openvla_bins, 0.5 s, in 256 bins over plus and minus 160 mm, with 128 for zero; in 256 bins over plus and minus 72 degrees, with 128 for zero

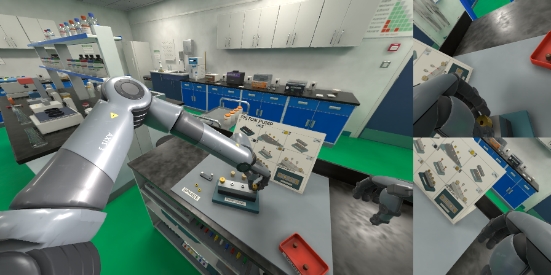R 444 191 377, 0 85 52, 40 -48 78, 57, tips 17 10 124, 27 83 125, 6 84 125, -16 84 121. L 203 204 576, -8 86 51, -99 -1 -15, 14, tips 17 -29 124, 25 -59 124, 6 -61 124, -13 -42 57. Base. Camera 584, 0 -85 -52

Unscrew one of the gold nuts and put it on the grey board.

128 128 128 128 128 128 152 128 128 128 128 128 128 128 128 128 128 128 128 127 129 129 126 71 94 0 128 128 128 128 128 128 128 128 128 128 127 128 128 128 128
